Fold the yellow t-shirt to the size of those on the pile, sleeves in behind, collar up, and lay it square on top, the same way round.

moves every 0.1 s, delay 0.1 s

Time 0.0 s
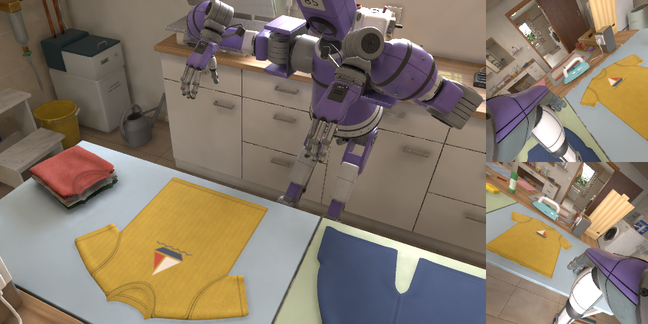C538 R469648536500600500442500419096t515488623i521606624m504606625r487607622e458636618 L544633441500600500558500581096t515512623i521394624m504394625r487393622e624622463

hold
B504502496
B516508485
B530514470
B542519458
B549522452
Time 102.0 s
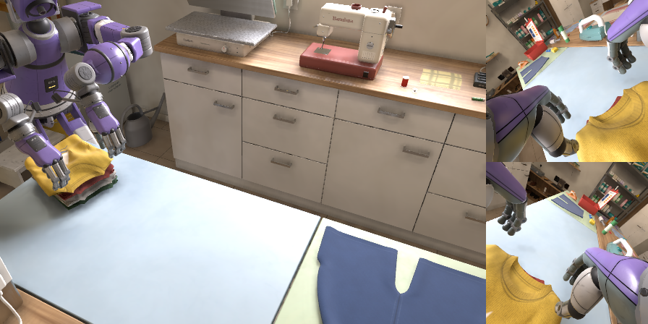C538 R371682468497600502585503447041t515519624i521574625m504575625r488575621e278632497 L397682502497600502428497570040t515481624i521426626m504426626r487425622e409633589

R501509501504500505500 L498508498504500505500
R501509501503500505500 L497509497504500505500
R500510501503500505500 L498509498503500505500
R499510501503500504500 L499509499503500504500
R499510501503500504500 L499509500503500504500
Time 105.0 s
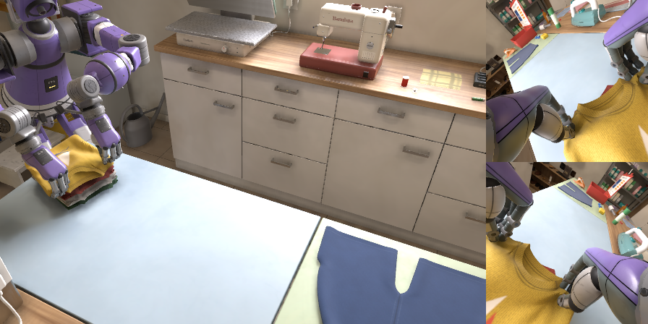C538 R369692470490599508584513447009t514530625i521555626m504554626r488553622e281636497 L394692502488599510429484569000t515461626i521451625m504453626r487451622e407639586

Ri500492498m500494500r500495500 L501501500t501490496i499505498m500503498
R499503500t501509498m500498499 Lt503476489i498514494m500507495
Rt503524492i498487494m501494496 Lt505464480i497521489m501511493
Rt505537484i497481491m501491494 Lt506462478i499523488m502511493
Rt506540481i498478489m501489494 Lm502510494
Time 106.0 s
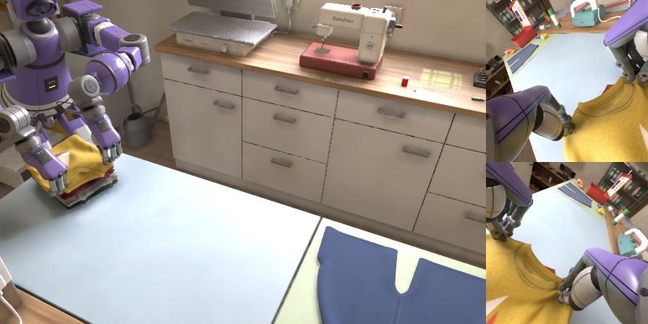C538 R369692470491599507584512447000t515534624i522549625m502549625r488547622e280636497 L394692502488599510429485569000t514454623i522450625m504454625r487452622e407639587

Rt506540480m503488494 L501493500t501524501i500477500m500475500r499476500
L502493499t501526502i501479500m499476501r500483499e500493501
L502494499t500521501i500484499m500484500r502491499
Rm500486492 L501497499m500493500r501493499
L501498499
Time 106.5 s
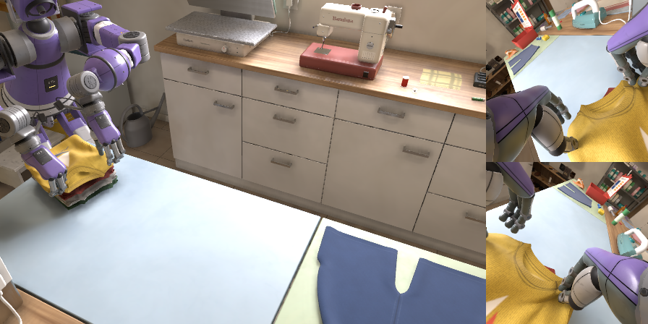C538 R369692470491599507584512447000t515535624i522549625m506550626r488547622e280635497 L394688502488599510429485569038t515480625i521426625m503427625r488429622e407637587

Li500499500r500496500
L501499499
L501500499
L501501498
hold
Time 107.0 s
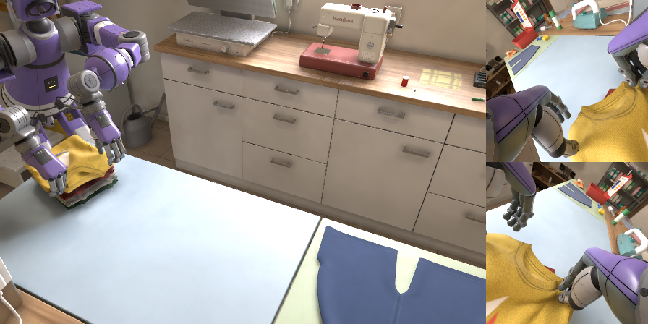C538 R369692470491599507584512447000t515535624i522549625m503549626r488547622e280636497 L395688502488599510429485569042t515482624i521425625m504425625r488424622e407637587

L501502499
L501503499
L501504499
L500505499
L500506500
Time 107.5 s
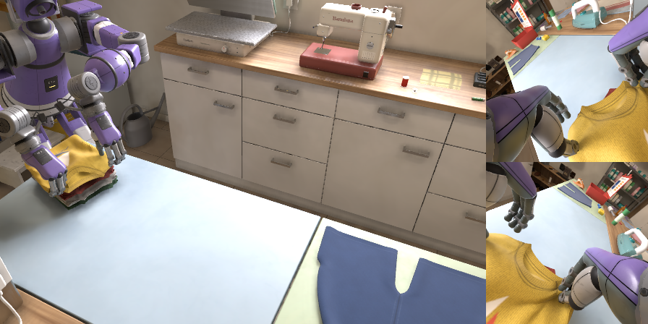C538 R369692470491599507584512447000t515535624i522549625m503549626r488547622e280636497 L395689501488599510429485569042t515482624i521425625m504425625r488424622e407637586

L500507500
L501507500
L501506499
L500504499
L500502500
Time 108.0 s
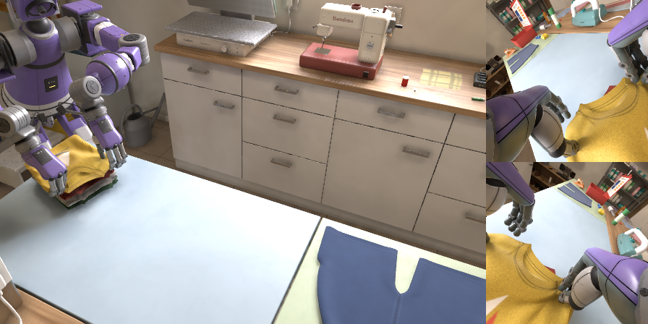C538 R369692470491599507584512447000t515535624i522549625m503549626r488547622e280635497 L395692501488599510429485569042t515482624i521425625m504425625r488424622e407639586

L500501500
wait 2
Lt501500500
Lt501498500i500501500m500502500r500502500
L500501500t500495500i500504500m500505500r500505500
hold
L500501500499500499500t500495500i500504500m500505500r500505500
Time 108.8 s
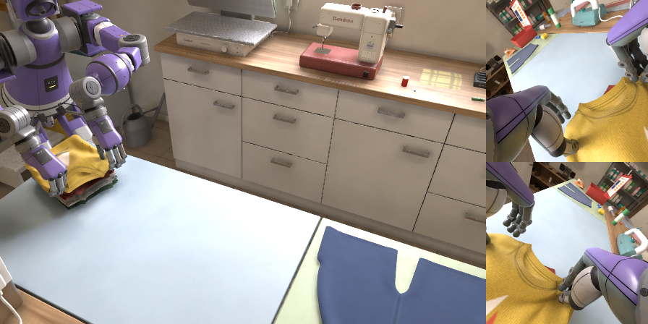C538 R369692470491599507584512447000t515535624i522549625m503549626r488547622e280635497 L395692501488599509429485569037t515480624i521427625m504428625r488427622e407639586

L499501500t500496500i500505500m500505500r500505500
L499501500499500499500t500495500i500505500m500505500r500505500
L500501500499500499500t500495500i500505500m500505500r500505500
Lt500495500i500505500m500505500r500505500
L500502501500500499500t500494500i500505500m500505500r500505500
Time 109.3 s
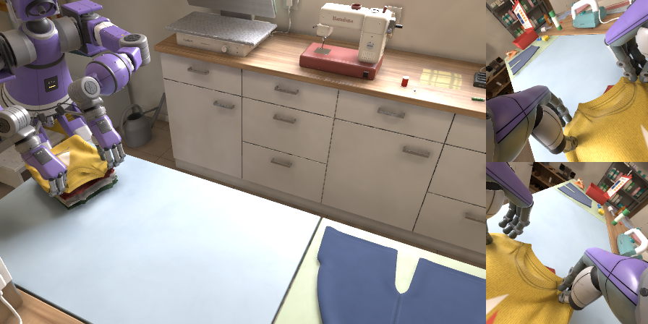C538 R369692470491599507584512447000t515535624i522549625m503549626r488547622e280636497 L395693501489599508429487569026t515475625i521434625m504436625r488435622e407639587

L500502501499500498500t500493500i500505500m500505500r500505500
Lt500493499i500505500m500505500r500505500
L500502500t500492499i500505500m500505500r500505500
L500503500500500499500t500496499i500505500m500505500r500505500
L500503500499500499500i500506500m500505500r500505500
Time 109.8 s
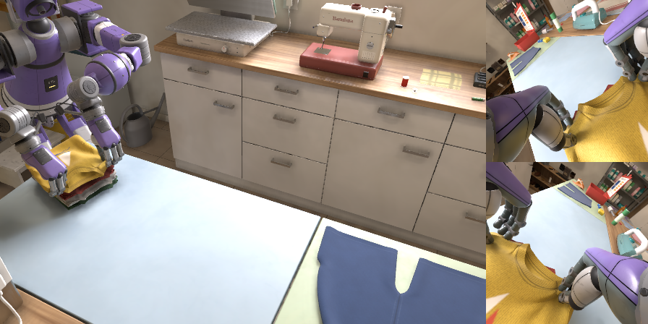C538 R369692470491599507584512447000t515535624i522549625m503549626r488547622e280636497 L394693502491599507429489569014t515471625i521441626m504443625r488442622e408639587

L500503500499500499500i500506500m500505500r500505500
L500503500499500499500i500506500m500506500r500505500
Li500507499m500506500r500505500
L500503500500500499500i500508498r500505500
Lt502484496i499509496m501504497
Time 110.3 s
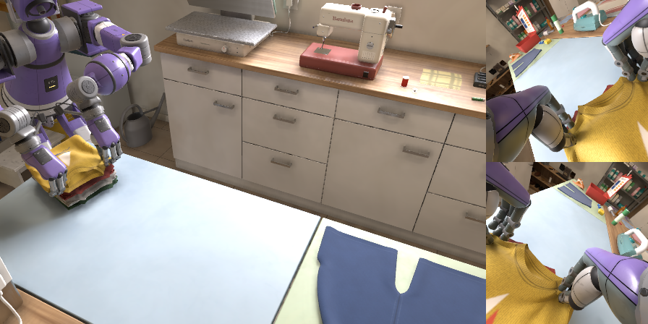C538 R369692470491599507584512447000t515535624i522549625m503549626r488547622e280636497 L394693502492600505429491569007t514471625i521448626m504451626r488450622e408639587

Lt503470489i498515493m501507495
Lt505459481i498521489m501510494
hold
L501503499i494519490
Lt506463482i496521489
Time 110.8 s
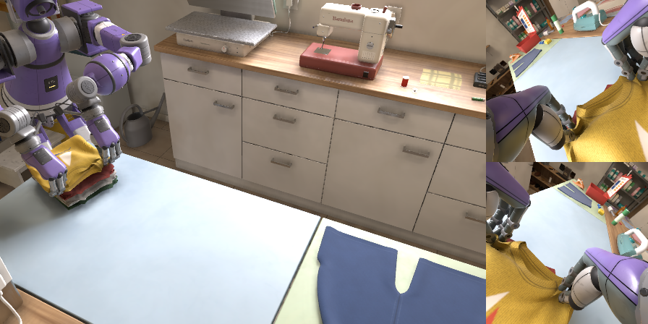C538 R369692470491599507584512447000t515535624i522549625m503549626r488547622e280636497 L394693502493600506429491569000t514465624i521451625m506453624r488453622e408639587

Li497522489m499510495
Lm499511494
Lt506462481i496523488
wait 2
R500498499500500500500 L501498500m500511494
R500494499499500499500 L502493500499500499500
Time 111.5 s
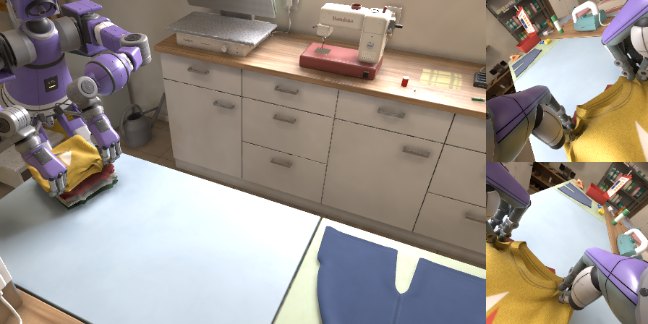C538 R369692470491599507584512447000t515535624i522549625m503549626r488547622e280636497 L394693502493600506429491569000t514465624i522452625m505453625r488453622e408639587

R500490498 L502489500
R500486499498500498500 L501485500499500499500t506462481
R500484500498500497500 L500484500499500498500e500488501
R500483500498500497500 L499483500499500498500t506462481e500486502
R500482500498500497500 L499482501499500498500
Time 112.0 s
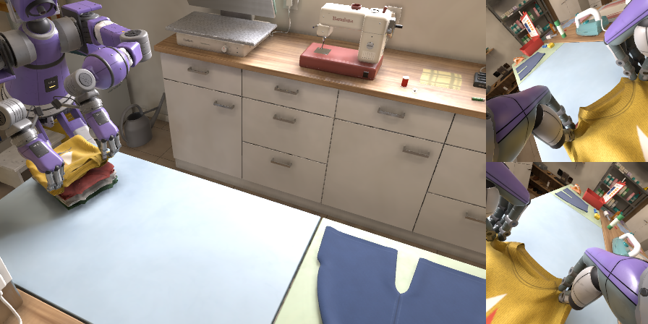C538 R369686470494600505585507447000t515535624i522549625m503549626r488547622e278634497 L395686502495600504428494570000t514464624i522452625m503454625r488453622e408636588

R499482500498500497500 L499482501498500498500
R498484501497500497500 L499483501498500497500
R499483501497500497500 L499483501498500497500
R499485501497500496500 L498485501498500497500
R498487502498500497500 L498487501497500497500
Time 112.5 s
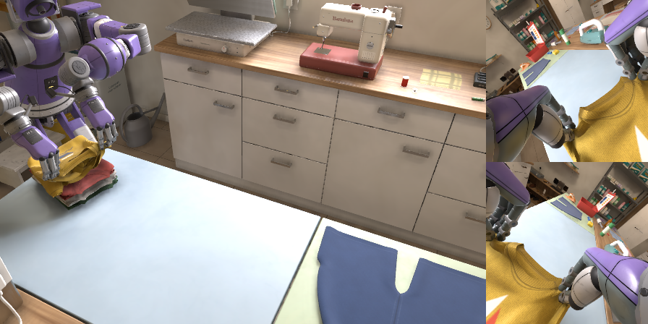C538 R369677470500600500585500447000t515535624i522549625m503549626r488547622e275632498 L394677502500600500428500569000t514464624i522452625m503453625r488453622e408630589

R498488501498500497500 L498489501497500497500
R499490501498500498500 L500491501498500497500
R499495500 L500494501
R499499500500500499500
R500500500
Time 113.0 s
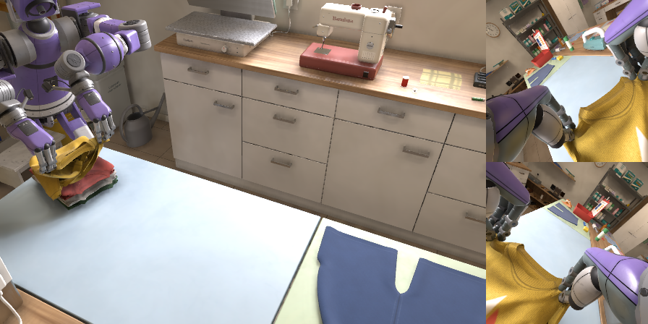C538 R368672470504600496585495447000t515535624i522550625m503549626r488547622e272631498 L394672503504600497428505569000t514464624i522452625m503453625r488453622e409628589

hold
hold
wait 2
R499495501499500499500 L499495501499500499500
R497490502498500498500 L497490502498500498500
R496485503498500498500 L496485503498500497500
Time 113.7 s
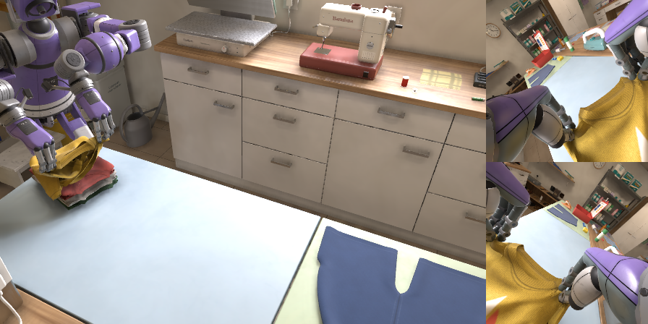C538 R368671470505600496585493447000t515535624i522550625m503549626r488547622e271631498 L394671503505600496428506569000t514464624i522451625m503453625r488453622e409627590

R495483503498500497500 L496482503498500497500
R495480503497500496500e490493503 L496480503497500496500e499485504
R495479503497500496500 L495479504497500496500t506462481
R495478504497500496500 L495478504497500496500
R495477504497500496500 L495476504497500495500
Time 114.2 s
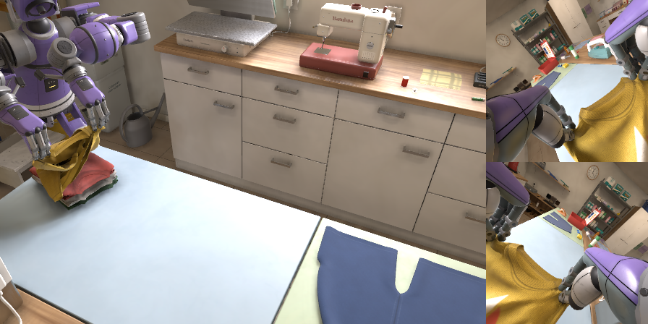C538 R366661472512599491584485448000t515535624i522550625m503549626r488547622e267628500 L391661505511599491429514569000t514464624i522451625m503453625r488453622e408621591

R496476503496500496500 L496476503496500495500
R496476503496500495500 L495475503496500495500
R496475504496500495500 L496476504496500495500
R496476503497500495500 L496476503496500495500
R496476502496500495500 L496476503496500495500e495484503
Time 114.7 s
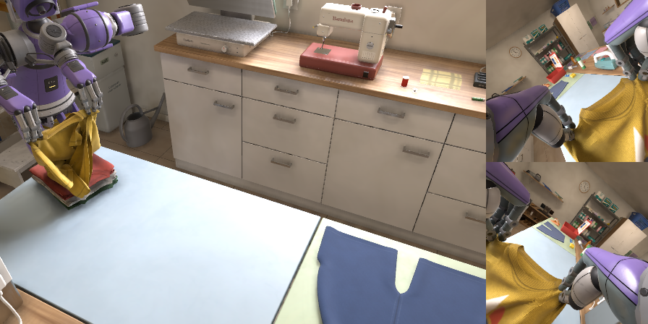C538 R364648474520597484582475449000t515536624i522550626m503549626r488547622e262627501 L389648506520597484431526567000t514464624i522451625m503453625r488453622e407615592

R497477503496500495500 L496477502497500495500
R497478503496500495500 L497478502497500495500
R497479502497500495500 L497479502496500495500
R497480501497500496500 L498480502496500495500
R498482502497500496500 L498483502497500496500
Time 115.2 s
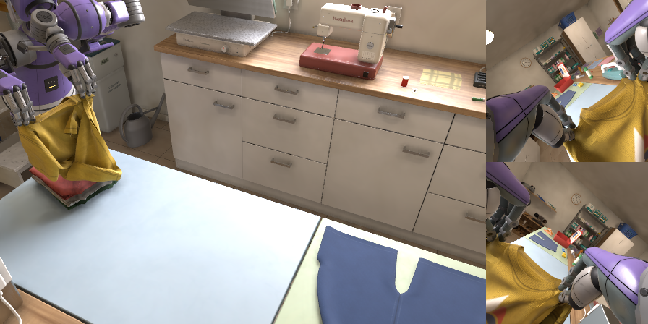C538 R363636475529593478579464451000t515536624i522550626m503549626r488547622e259626502 L388636507529593477433537565000t514464624i522451625m503453625r488453622e405608594

R499485502497500496500 L498485502498500497500
R499488501498500497500 L499487501498500497500
R499493500e496496502 L500492501
hold
R500500500 L500500500
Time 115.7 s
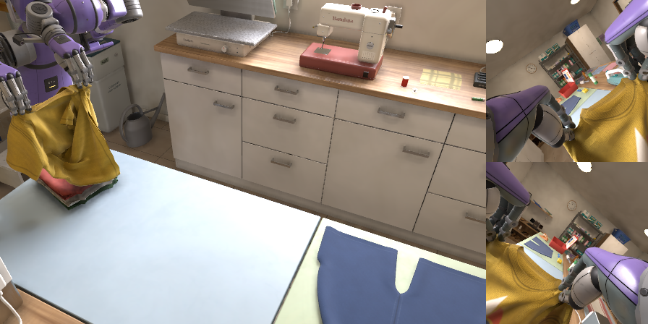C538 R362630475533591474577458452000t515536624i522550626m503549626r488547622e257624503 L388630508533591474435542564000t514463624i522451625m503453625r488453622e403605594

R500500500500500500500
R500500500
hold
hold
hold
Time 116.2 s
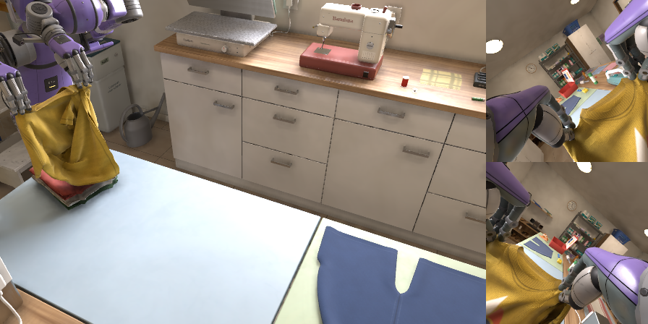C538 R362630475533591474577458453000t515536624i522550626m503549626r488547622e257624503 L388630507533591474435542564000t514463624i522451625m503453625r488453622e403605594

hold
hold
hold
hold
hold
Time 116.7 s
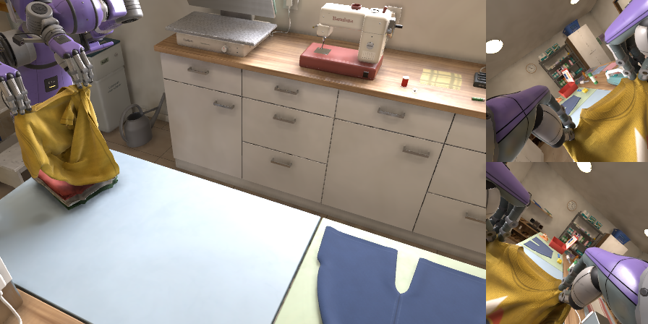C538 R362630475533591474577458453000t515536624i522550626m503549626r488547622e257624503 L388630507533591474435542564000t514463624i522451625m503453625r488453622e403605594

hold
hold
hold
hold
hold
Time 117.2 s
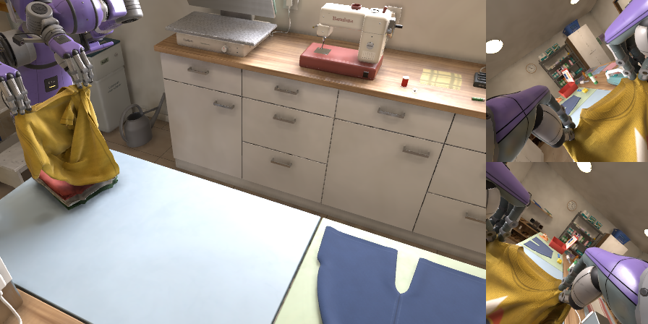C538 R362630475533591474577458453000t515536624i522550626m503549626r488547622e257624503 L388630507533591474435542564000t514463624i522451625m503453625r488453622e403605594

hold
hold
hold
hold
hold
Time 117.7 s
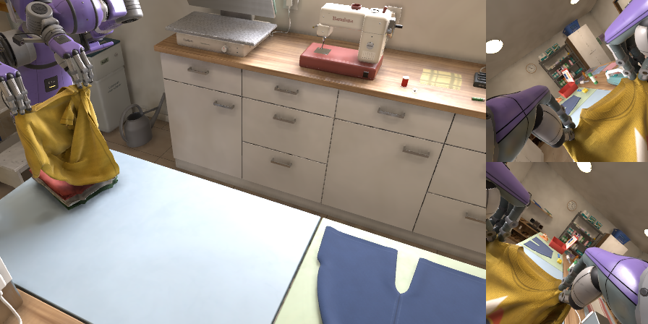C538 R362630475533591474577458453000t515536624i522550626m503549626r488547622e257624503 L388630507533591474435542564000t514463624i522451625m503453625r488453622e403605594

hold
hold
hold
hold
hold
hold
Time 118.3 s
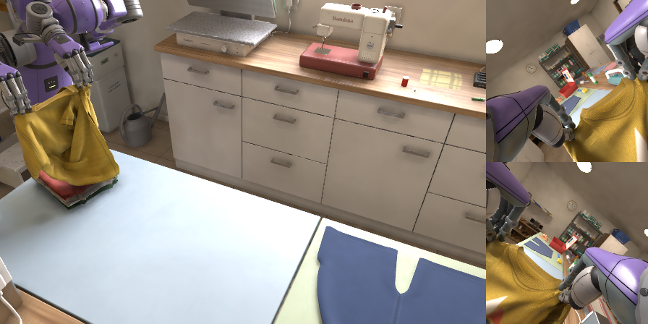C538 R362630475533591474577458453000t515536624i522550626m503549626r488547622e257624503 L388630507533591474435542564000t514463624i522451625m503453625r488453622e403605594

hold
hold
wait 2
R500497500 L500497500e501502499
R499490500499500500500e504502497 L499490501499501499500e504510494
R499481501e506500496 L499481501e504512491
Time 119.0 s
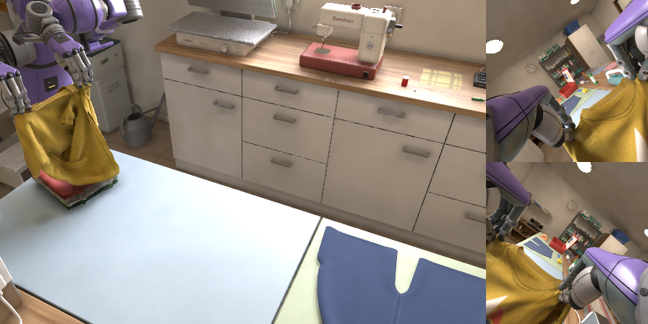C538 R362629475533591474577458453000t515536624i522550626m503549626r488547622e257624503 L388629508533591474435542564000t514463624i522451625m503453625r488453622e403605594

R500474501499500499500e507493497 L500474501e500508490
R500469501e508489498 L500470500e496505489
R499471501e507486499 L499472500e494501491
R499478500e504486501 L499478500e495496495
R500487500e502489501 L500487500e496497498
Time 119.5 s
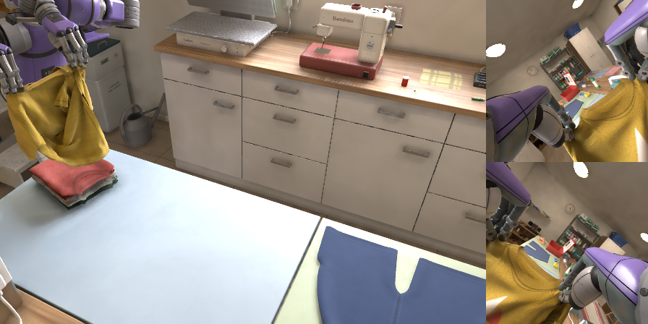C538 R362615476534590473577457453000t515536624i522550626m503549626r488547622e261620502 L387615508533590473436543564000t514463624i522451625m503453625r488453622e403608590

R500487500e502491501 L500487501499499499500e495498497
R500483500e503488502 L500483500e493498497
R500483499e503486503 L500483499500500500500e491500497
R501490498501500501500e501487504 L501491499e490505498
R502500498e502496502 L502500498501500501500e491514496
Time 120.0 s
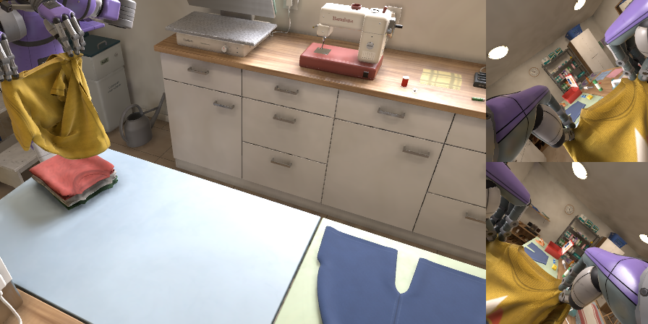C538 R362606475534590473577457453000t515536624i522550626m503549626r488547622e262614503 L387606508534590473436543563000t514463624i522451625m503453625r488453622e400607588

R502504499e502502500 Le494514496
L501505499
hold
hold
hold
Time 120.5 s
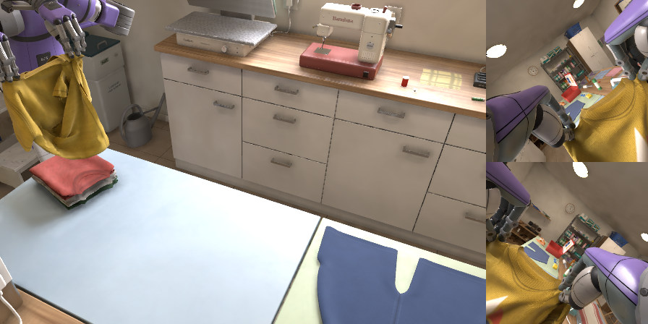C538 R362607475534590474577458453000t515536624i522550626m503549626r488547622e263613503 L388608507533591474435542564000t514463624i522451625m503453625r488453622e397612587

L500499500
hold
hold
hold
hold
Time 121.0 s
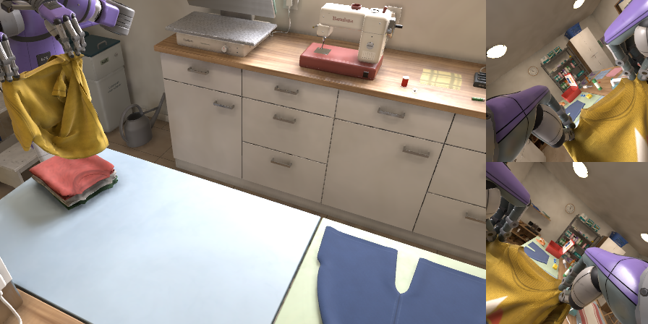C538 R362607475534590474577458453000t515536624i522550626m503549626r488547622e263613503 L388607507533591474436542564000t514463624i522451625m503453625r488453622e397612587

hold
B501502499
B502504497
B502505495
B503507494
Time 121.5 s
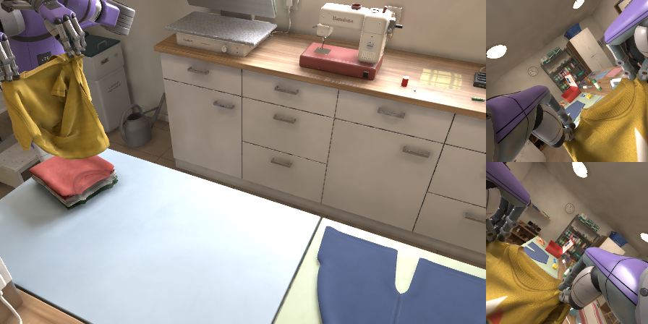C538 R362607475533590474577458452000t515536624i522550626m503549626r488547622e263613504 L388607507533591473436542564000t514463624i522451625m503453625r488453622e398612587

B504509493
B505511492
R501500500 B506512490
B507514488
B507515487
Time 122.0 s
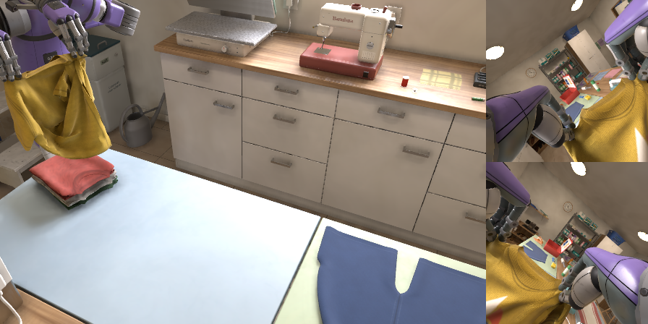C538 R363607475533590472576458450000t515536624i522550626m503549626r488547622e265613507 L390607507532591472438542566000t514463624i522451625m503453625r488453622e402612586

B508517486
B508518485
B509520484
B510521483
B511523481
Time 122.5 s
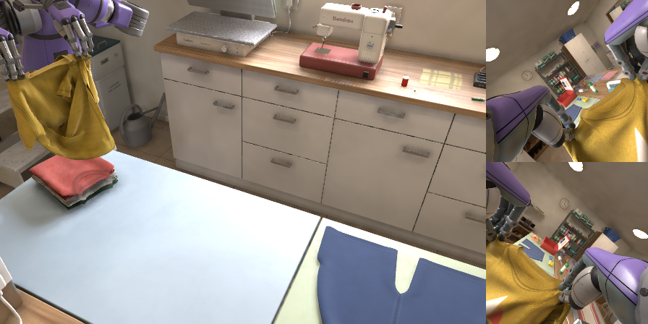C538 R365607476531590471573457446000t515536624i522550626m503549626r488547622e268613512 L393607506531591471442542569000t514463624i522451625m503453625r488453622e409611584

B512524480
B512526478
B513528477
B513528477
B514529476
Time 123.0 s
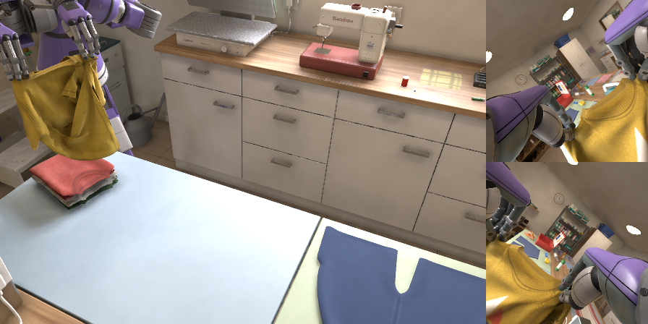C538 R368607477529590468568457441000t515536624i522550626m503549626r488547622e274613520 L398607504528591468447542574000t514463624i522451625m503453625r488453622e420611581

B515531474
B516532473
B516533473
B516534472
B517535472
